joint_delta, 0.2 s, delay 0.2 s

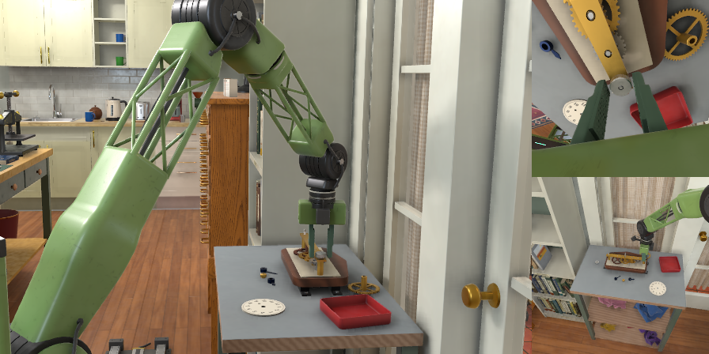R joints 0 29 108 0 43 137, 786 1 88, 0 0 -100, 68 -73 0, 32. Torso joints 535. Base. Camera -353 -889 526, 72 68 -16, 69 -72 1

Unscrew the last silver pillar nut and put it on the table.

R500499503500494748479 B500500500
